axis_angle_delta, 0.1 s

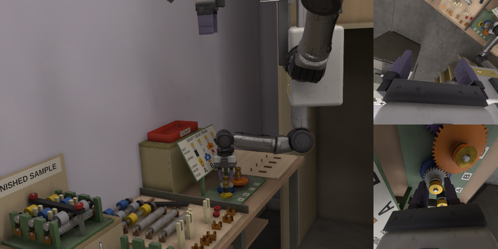R 358 -107 75, 0 0 -100, -100 0 0, 36. L 327 461 729, 0 0 -100, 0 -100 0, 94. Base. Camera 173 1678 756, 18 -95 -23, -98 -17 -7

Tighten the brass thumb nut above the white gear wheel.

right position: 0.0 0.0 0.0; rotation: 0.00 -0.02 1.00 16.8
left position: 0.0 0.0 0.0
base: 0.0 0.0 0.0
